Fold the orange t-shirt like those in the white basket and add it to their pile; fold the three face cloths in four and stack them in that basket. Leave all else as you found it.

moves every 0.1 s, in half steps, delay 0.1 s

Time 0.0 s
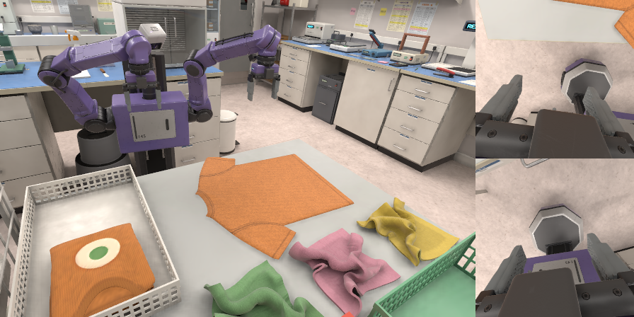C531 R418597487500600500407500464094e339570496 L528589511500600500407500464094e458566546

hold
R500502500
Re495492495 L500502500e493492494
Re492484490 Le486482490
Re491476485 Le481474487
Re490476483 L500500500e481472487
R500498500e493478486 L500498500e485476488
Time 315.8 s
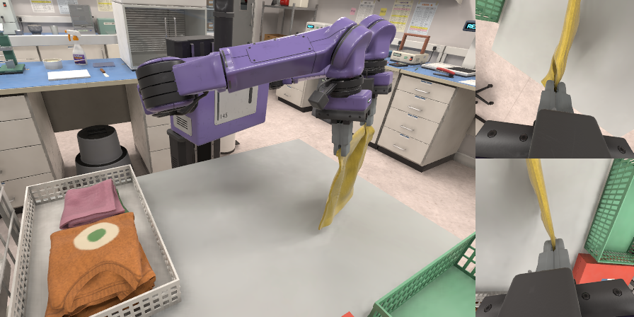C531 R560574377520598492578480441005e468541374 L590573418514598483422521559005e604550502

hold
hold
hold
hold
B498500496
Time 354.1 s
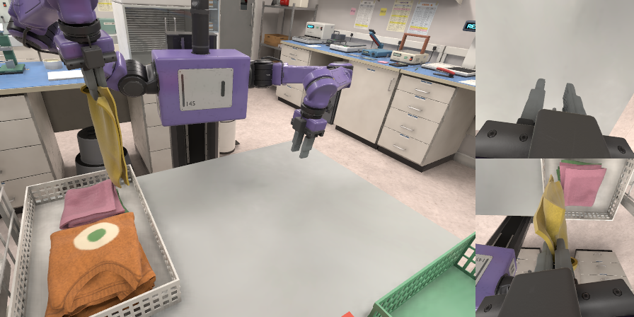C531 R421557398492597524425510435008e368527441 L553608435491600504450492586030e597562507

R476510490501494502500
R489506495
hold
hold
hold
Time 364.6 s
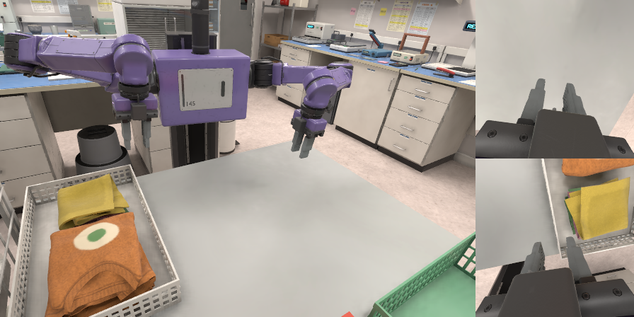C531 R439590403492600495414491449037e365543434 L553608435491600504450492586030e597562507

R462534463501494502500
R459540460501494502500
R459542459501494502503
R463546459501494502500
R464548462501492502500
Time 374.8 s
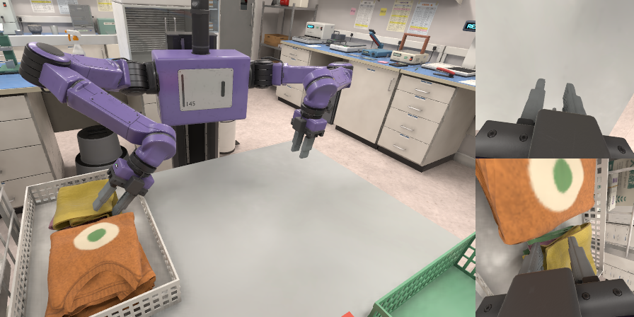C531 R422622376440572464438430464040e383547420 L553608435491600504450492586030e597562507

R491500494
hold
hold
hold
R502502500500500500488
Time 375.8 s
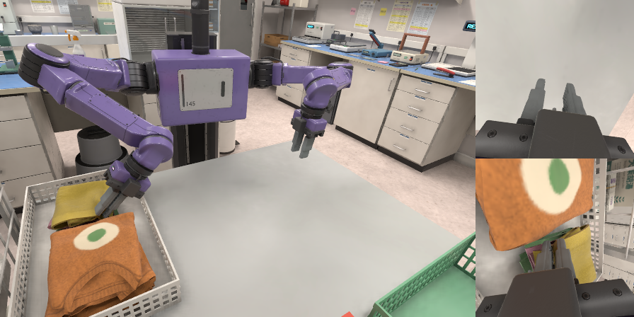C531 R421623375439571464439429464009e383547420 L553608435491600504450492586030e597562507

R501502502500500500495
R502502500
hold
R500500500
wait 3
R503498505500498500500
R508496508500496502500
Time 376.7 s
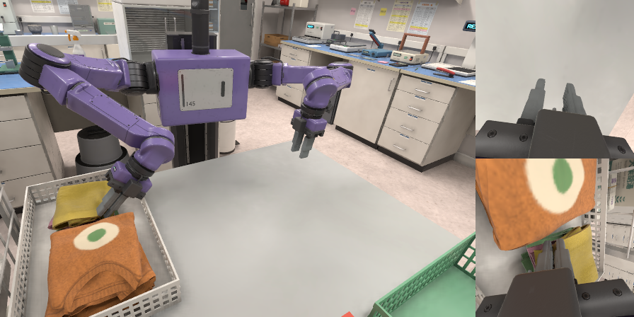C531 R421624375439571464439429464007e384547419 L553608435491600504450492586030e597562507

R515494514499494504500e509498496
R518494517499494506500
R520494520499492506500
R520498520497492505500
R520500520497490505500
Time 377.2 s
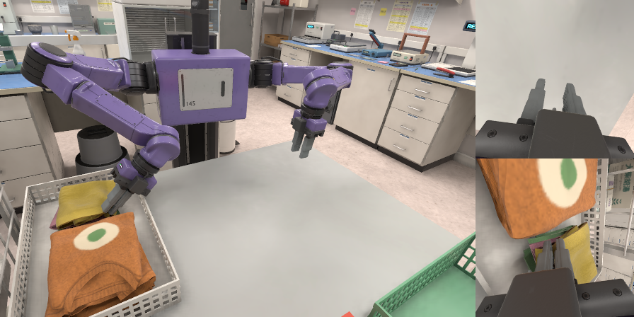C531 R424623378439569461442427463007e386546419 L553608435491600504450492586030e597562507

R520504520496492507500
R516506517496492507500
R513506514
R508504508499496504500
hold
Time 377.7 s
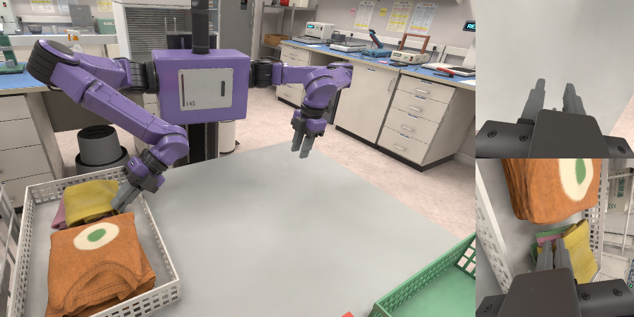C531 R428624382438565455448424462007e391544418 L553608435491600504450492586030e597562507

hold
hold
R496500499500500500509
R493500496500500498517
R491496496
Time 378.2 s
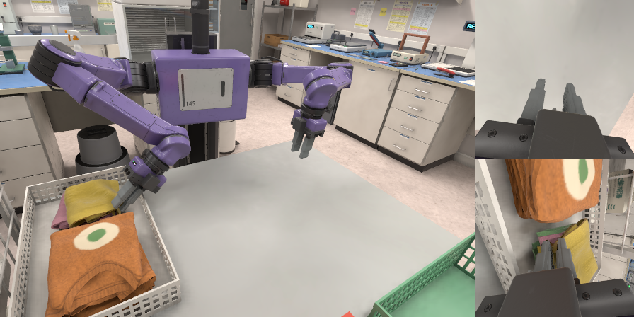C531 R428624382438564455448423462024e391544418 L553608435491600504450492586030e597562507

R497494497
R507490504
R519484513501500496503e506494501
R532472521506500491500e501490504
R536460528510502484500
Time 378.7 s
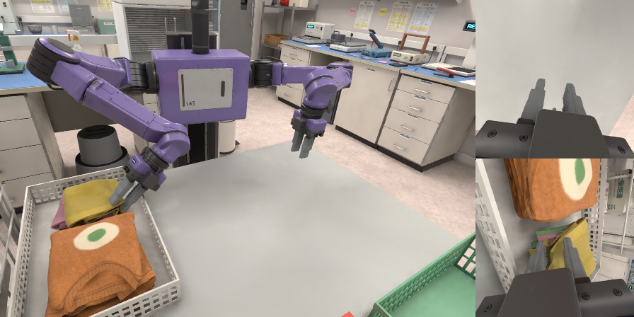C531 R430621383440566456447425461027e391543418 L553608435491600504450492586030e597562507

R537452532517504475500
R535446534520506470503
R530444535524508465500
R524440535525506465500
R520440536526506463500e441498530
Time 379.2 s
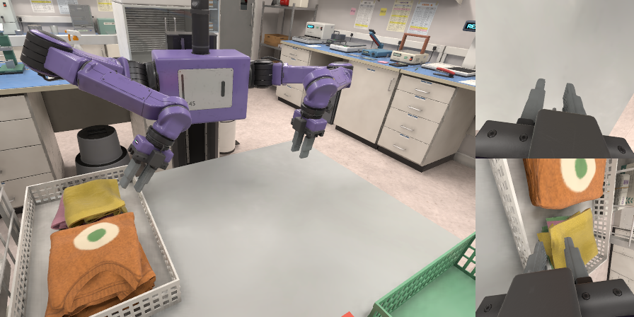C531 R437610390454583468431444454030e383539423 L553608435491600504450492586030e597562507

R516440535524506463504e443504531
R513440536524506463500e443510531
R511440536522506462500
R509440537522506462500
R505440536522506464500
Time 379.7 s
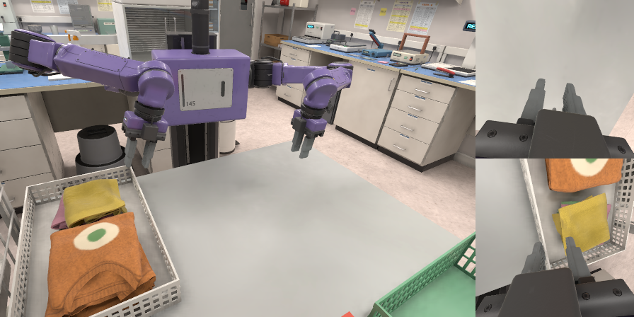C531 R439598398477596485418473450034e371540430 L553608435491600504450492586030e597562507

R502448532520504470500
R500460525516504477503
R500476515510502486500
hold
hold
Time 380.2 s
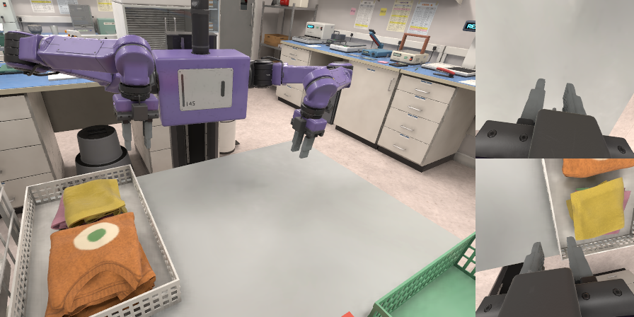C531 R439590403493600495414491450037e365542434 L553608435491600504450492586030e597562507

hold
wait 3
R492512506500498502494
R482524512500496502485
R472540520499494504500
R463552524497494503491
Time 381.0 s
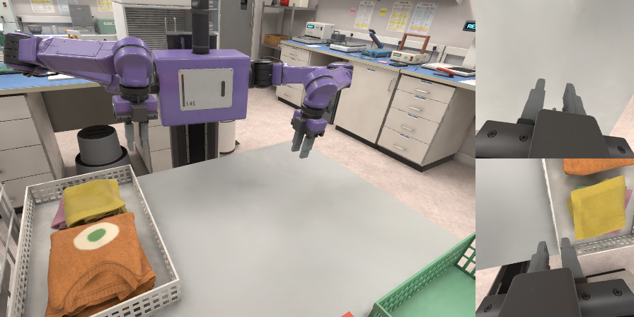C531 R437593404492600495415490448022e363544435 L553608435491600504450492586030e597562507

R460560527497492505500
R458564526497492505496
R458566526496492507500
R459566524496490509500
R461568523496490509500
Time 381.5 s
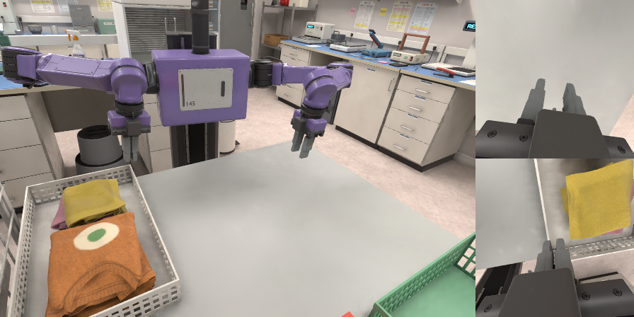C531 R429606409488599491419485444008e355553440 L553608435491600504450492586030e597562507

R462568519494488509493
R468572512494490507500
R474570506497494505500
R481562501
R488548499500498502500
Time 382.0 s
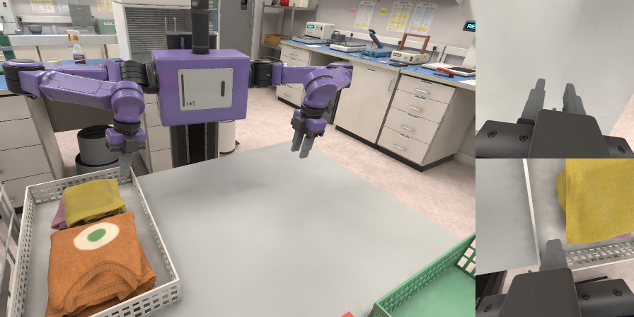C531 R422621412484598488423480440000e351561443 L553608435491600504450492586030e597562507

R492528500
hold
hold
R500500500
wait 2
R499502498
R495504495
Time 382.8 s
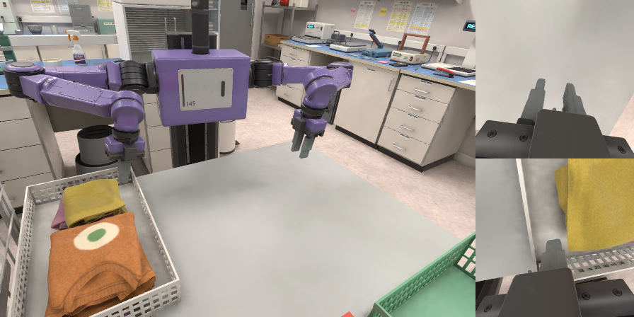C531 R421625412484598487423479439000e351563444 L553608435491600504450492586030e597562507

R492506492
R488504491
R486504490500502500500
R486500490
R484498490
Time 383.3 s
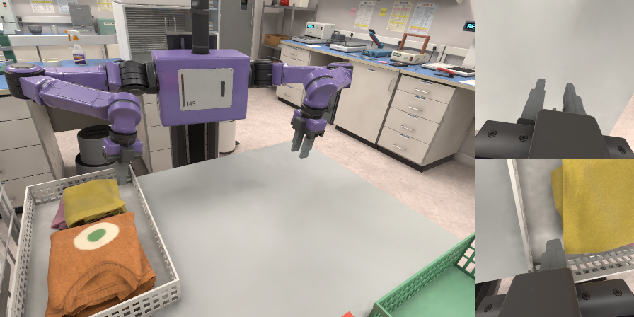C531 R420625410484598487423479439000e350564445 L553608435491600504450492586030e597562507

R485496488
R484496490
R484496490
R484494490
R484494490
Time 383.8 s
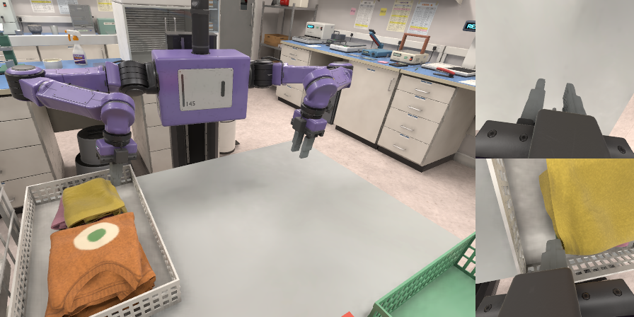C531 R416625408484598488423480440000e348567448 L553608435491600504450492586030e597562507

R484494490
R486494490
R488494491
R491494494
hold
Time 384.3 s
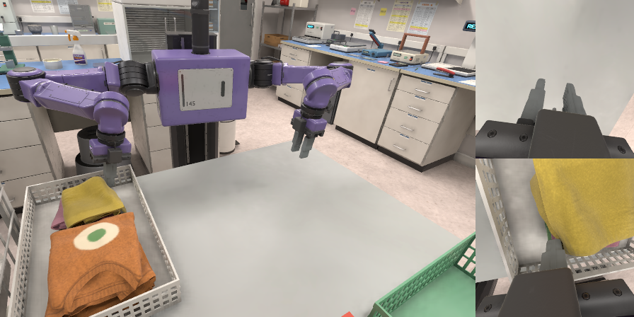C531 R413624406484598488423480440000e347568450 L553608435491600504450492586030e597562507

hold
hold
R500496500
R500494500500500498500
R500488500501498496500
R500484500503498495500
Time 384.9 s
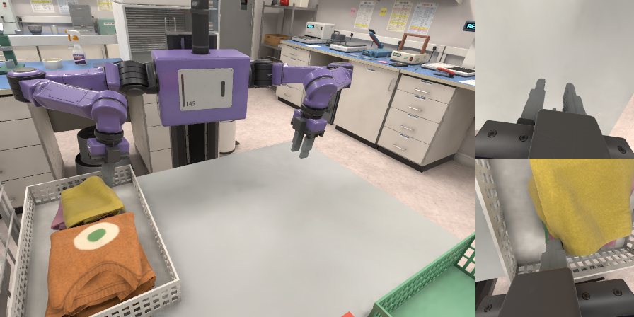C531 R413623405484598488423480440000e347568450 L553608435491600504450492586030e597562507

R500482500503498495500
R500482500506500493500
R500482500506500493500
R500482500506500491500
R498484500506500493500
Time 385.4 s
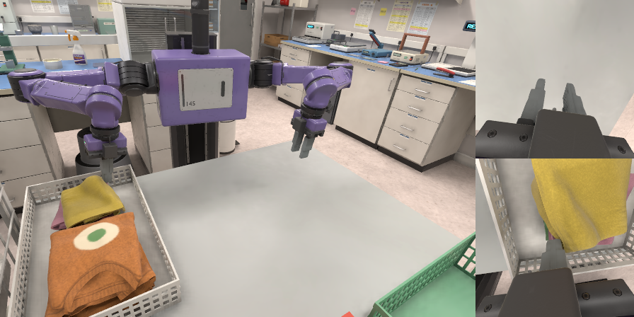C531 R413619405489599491423485438000e346569452 L553608435491600504450492586030e597562507

R498488500503500495500
hold
R500496500
hold
hold
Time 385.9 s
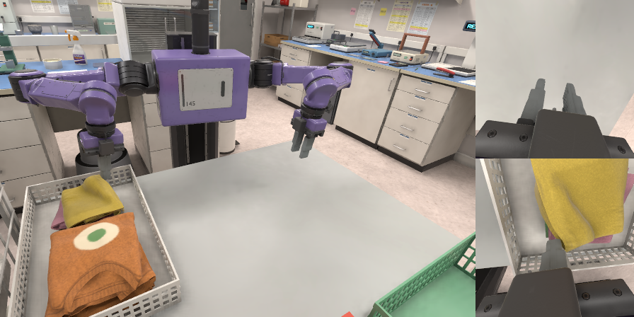C531 R413617405492599493422489438000e346570453 L553608435491600504450492586030e597562507

hold
hold
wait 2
R509500506
R519500515502502500500
R534496521
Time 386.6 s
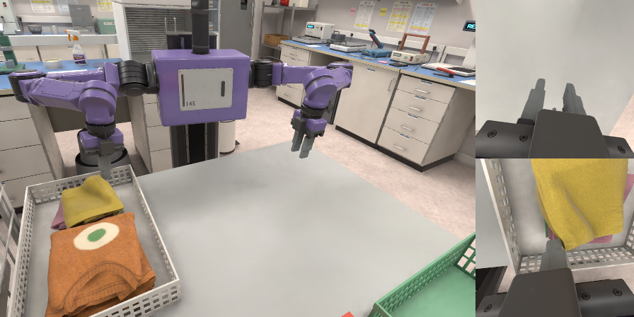C531 R413617406492599493422489438000e346569452 L553608435491600504450492586030e597562507

R544490524502502500500
R548478521500504498500
R547468518500504498510
R543458511500506498509
R540454504500506498514e525462467
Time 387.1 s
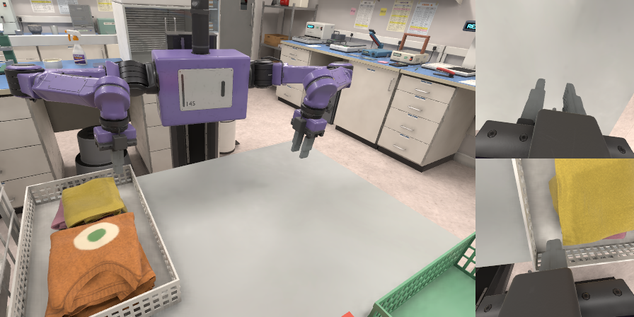C531 R421614410492599494421490440000e349564447 L553608435491600504450492586030e597562507

R538450495502508499500
R538450489502508499521
R537450485502508499500
R536450482500508498506
R536450480500508498500
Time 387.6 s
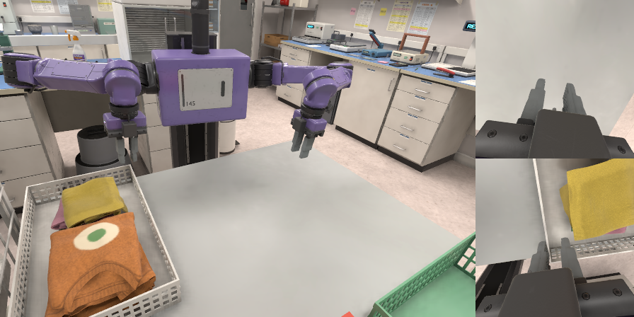C531 R429604409492600495418491444021e355554440 L553608435492600504450492586030e597562507

R536450480500508498506
R537452478
R535456478500506500503
R530462481500506500500
R522472485
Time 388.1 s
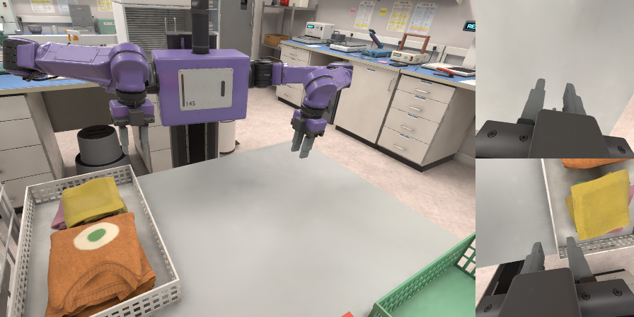C531 R437594405493600496415492448036e362545435 L553608435492600504450492586030e597562507

R513482491
hold
hold
hold
R487506493
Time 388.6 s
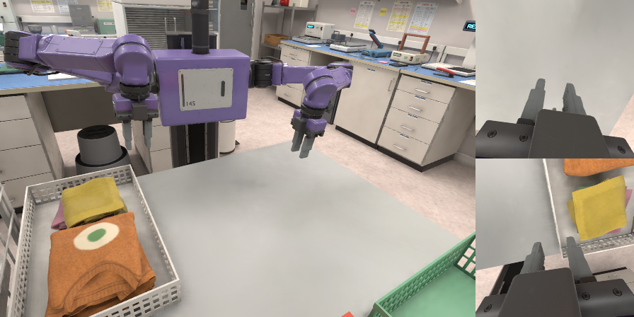C531 R440590403492600496414492450036e365542434 L553608435491600504450492586030e597562507

R477512484
R462524472500498500500
R451530465500496500503e471544509
R446538461500494498500e470548511
R446540459500494498500
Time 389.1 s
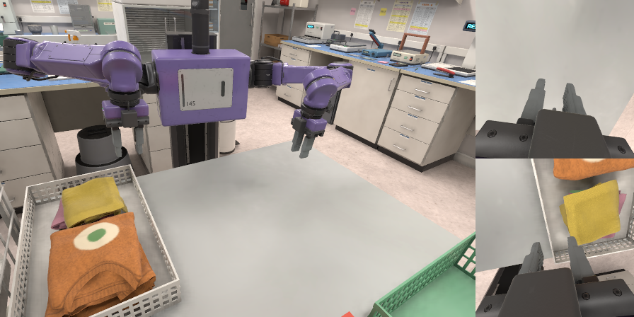C531 R432595397493600497415492448039e361548435 L553608435491600504450492586030e597562507

R450544462
R453546465502496500500
R455550466502496500500
R455552466502494499500
R457556466502494499500
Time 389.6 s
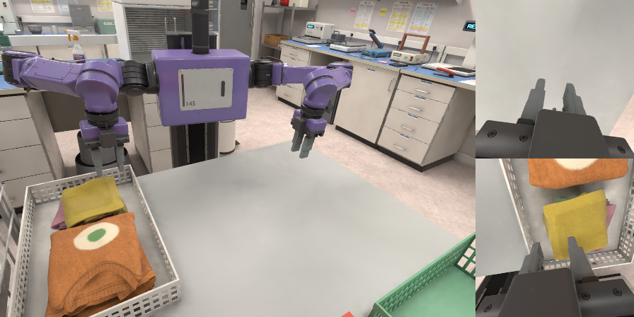C531 R423603390494600498416493445039e357553437 L553608435491600504450492586030e597562507

R458560469502496499500
R467564475504496499500
R476568481
R485570488502498499500
R491572494
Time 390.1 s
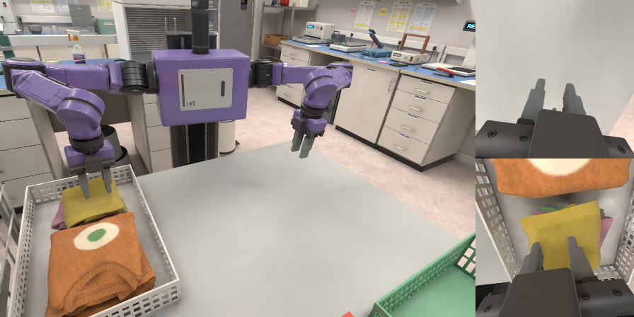C531 R416616385495600500418496443039e355558439 L553608435491600504450492586030e597562507

R495562497
R498548500
R500528500
hold
R500508502
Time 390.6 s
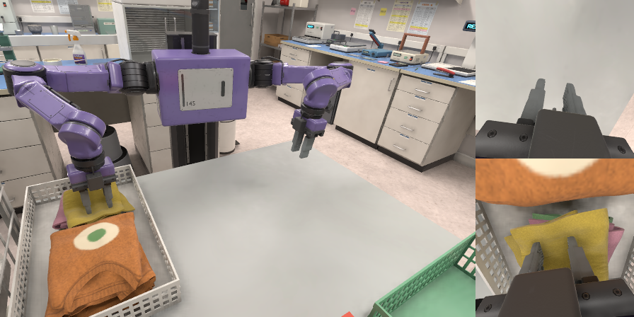C531 R416627384495600500418496442039e355561438 L553608435491600504450492586030e597562507

hold
hold
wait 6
R498502500500500500495
hold
hold
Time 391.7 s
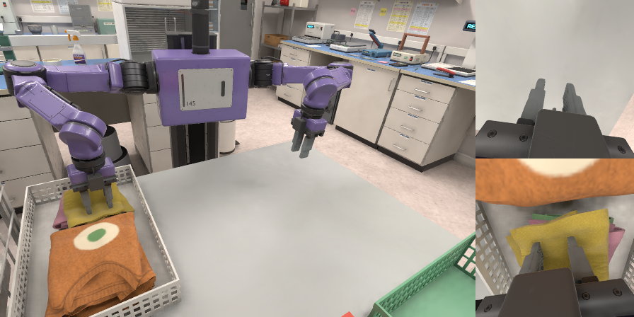C531 R415627384495600500418496442035e355561438 L553608435491600504450492586030e597562507

R500502502
R500502502502500500495
hold
R500502500500500498495
hold
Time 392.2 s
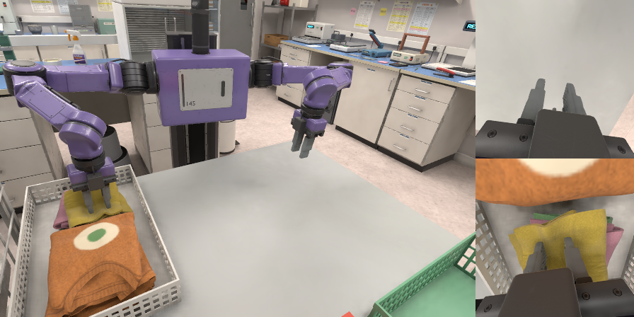C531 R416627384495600500418496442026e355561438 L553608435491600504450492586030e597562507

R500502500500500500495
hold
R500502500502500500494
hold
R498502501500500500495
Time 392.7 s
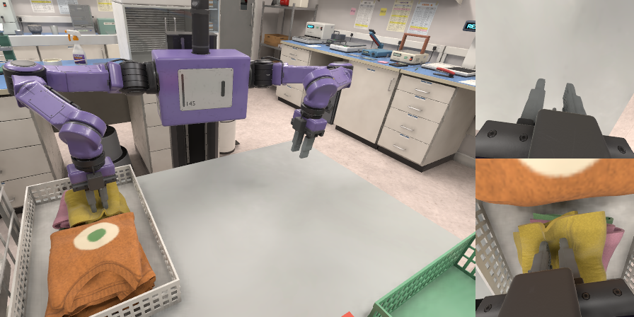C531 R416627384495600500418496442017e355561438 L553608435491600504450492586030e597562507

R498502501500500500500
R498502501500500500494
R500500500500500500494
R500502500
hold
hold
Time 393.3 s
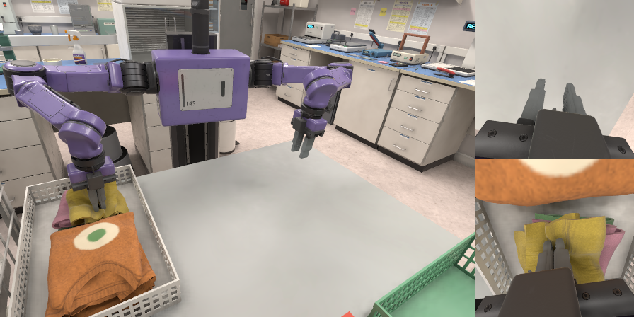C531 R416626384495600500418496442006e355561438 L553608435491600504450492586030e597562507

R498502501
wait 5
R500500500
hold
R500502500
hold
hold
R498502500
hold
hold
hold
hold
R500500502
hold
R498502501
hold
R498502500
hold
hold
hold
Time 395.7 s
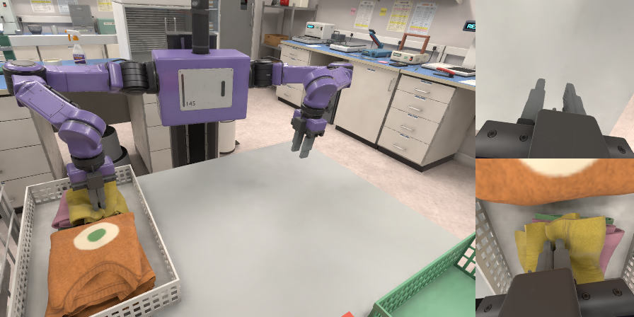C531 R416626384495600500418496442006e355561438 L553608435491600504450492586030e597562507

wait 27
R498494500502500500503
R498488500502500500522
R501478496
R503474495502500500518
R505482495
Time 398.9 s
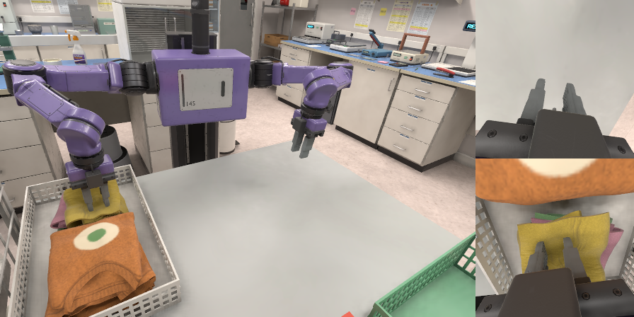C531 R415624384495600501418497442042e355560438 L553608435491600504450492586030e597562507

R505498495
R505516497
R502526499
R500526500
R500522500
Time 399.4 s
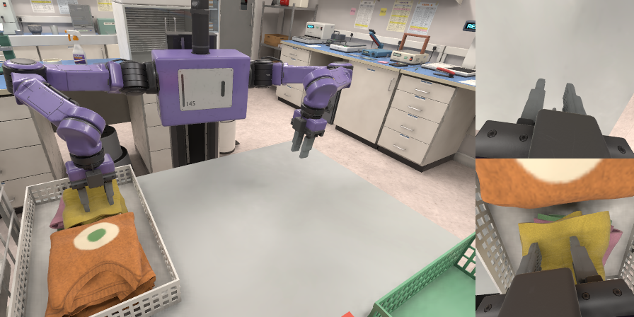C531 R416624383495600501418497442045e356559437 L553608435491600504450492586030e597562507

hold
R500508500
hold
hold
R500504500
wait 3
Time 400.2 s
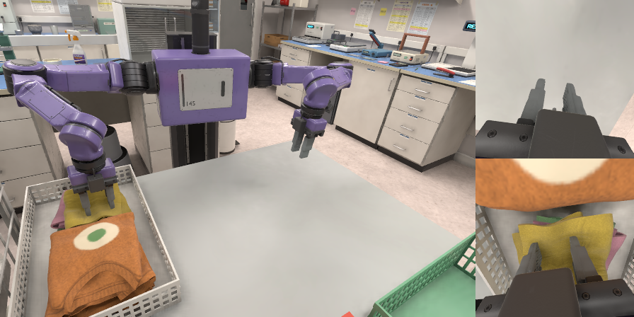C531 R416627383495600501419496442045e356560437 L553608435491600504450492586030e597562507

hold
R500504500
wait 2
R500506500
R500506500500500500493
R500504500
hold
R500504502
R500506502500500498496
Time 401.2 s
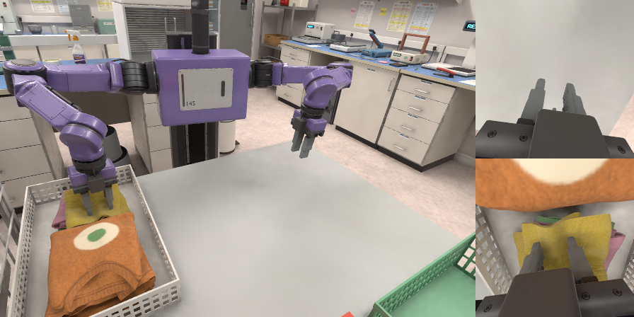C531 R416627383495600501419496442039e357560437 L553608435491600504450492586030e597562507

hold
R500504500500500498495
hold
R500504500500502500494
hold
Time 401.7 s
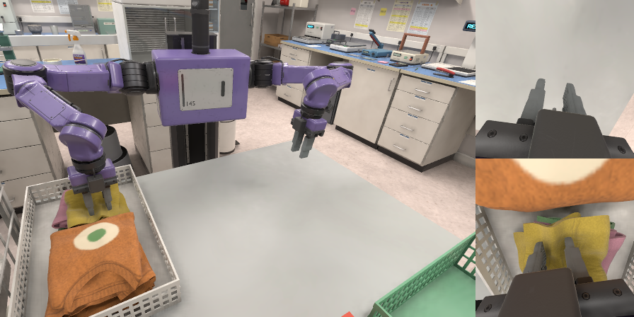C531 R416627383495600501419497442026e356560437 L553608435491600504450492586030e597562507

R500506502502500500495
hold
R500504502502500500494
hold
R498504500500500500495
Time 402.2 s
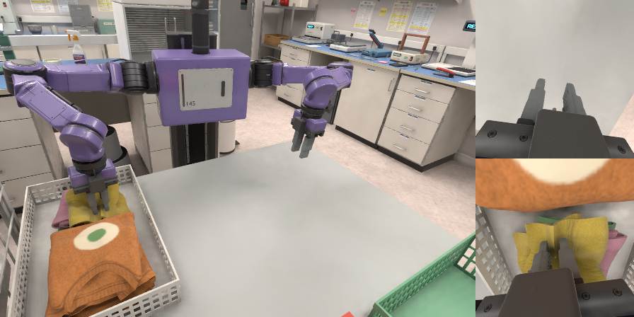C531 R417627383495600501419496442017e357560436 L553608435491600504450492586030e597562507

R498506500
R498506500500500498494
R498506500500500498494
R498504500
hold
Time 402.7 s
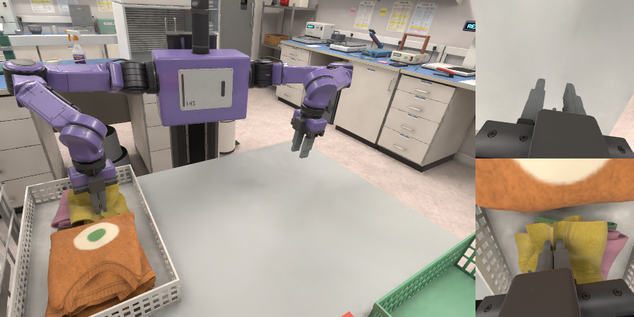C531 R417628383496600501419497442006e356560437 L553608435491600504450492586030e597562507

hold
R498506500500500500490
hold
hold
hold
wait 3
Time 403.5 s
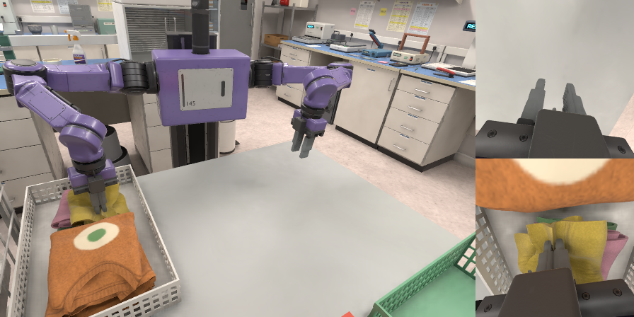C531 R417628383496600501419497442005e356560437 L553608435491600504450492586030e597562507

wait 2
R498498501500502502500
R498490501
R496480499499502504500
R494472499497500503500
R490466498
R488464497497500503500
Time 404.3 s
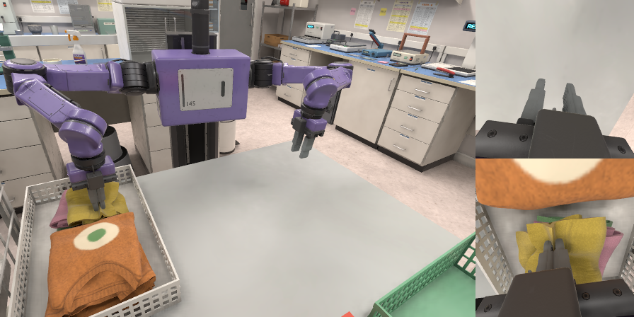C531 R416623383494600500418495442005e356559437 L553608435491600504450492586030e597562507

R486464497
R485464494
R481468493499500504500
R478472490
R474476489497500505500
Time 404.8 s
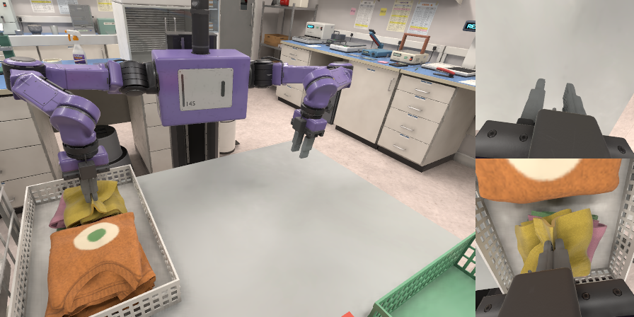C531 R412616381492600499418493443005e355558439 L553608435491600504450492586030e597562507

R472480487497500505500
R474486487
R478490490497500503500
hold
hold
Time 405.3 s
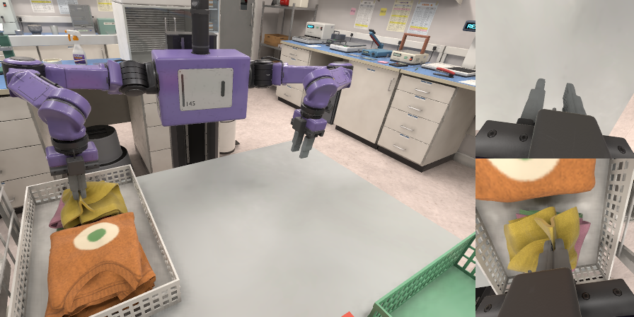C531 R408614379490599497419490443005e354558440 L553608435491600504450492586030e597562507

R498500500500500502500
hold
hold
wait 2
R497508497
R491518496500498500510
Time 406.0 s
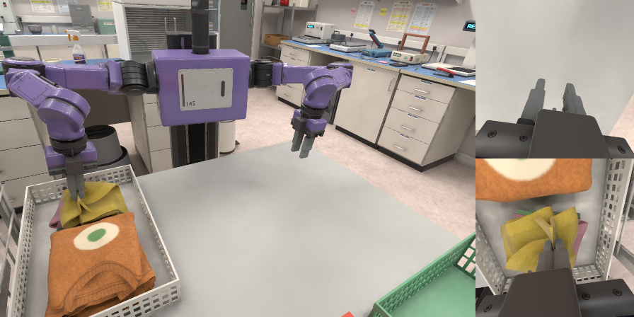C531 R407614379489599497419489443005e354558440 L553608435491600504450492586030e597562507

R487526493500496500504
R485528492500496500519
R491516496498496500500
R498502501498496500523
R508484508500496500500
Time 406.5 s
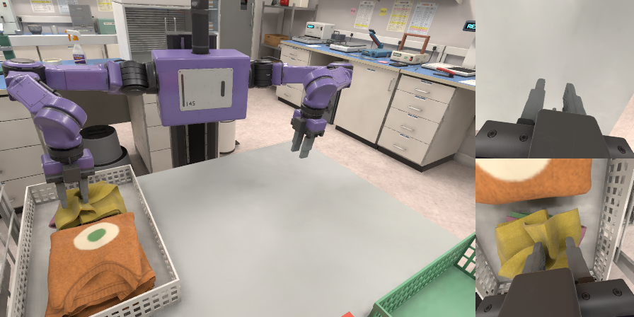C531 R405618378489599496420489441036e353560441 L553608435491600504450492586030e597562507

R517472515500494498500
R522466518
R528466522500496498500
R529470522502496499500
R531478524502496499500
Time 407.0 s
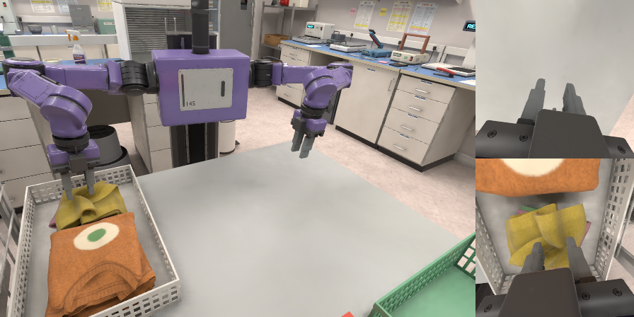C531 R409612381490599496422490438036e353559441 L553608435491600504450492586030e597562507

R533488525502496499500
R530496526502496499500
R527502523503496497500
R520506520
R514504512
